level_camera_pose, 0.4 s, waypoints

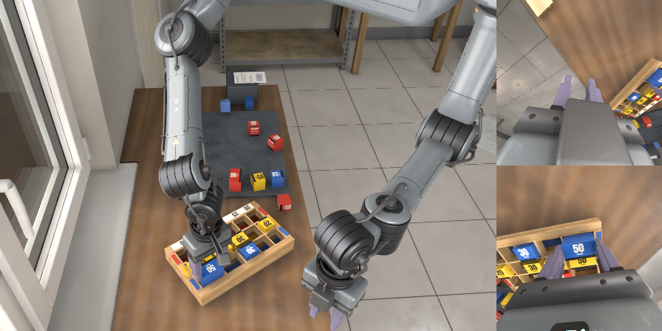R -77 871 635, 0 100 0, -80 0 -60, 57. L 149 742 439, 0 100 0, -78 0 63, 30. Base. Camera 946, 1 66 75, 100 -1 0
R481718409500600500420500440057 L537685360500600500422500563030 B500500500

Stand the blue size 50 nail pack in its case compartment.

R481722409500600500420500440055
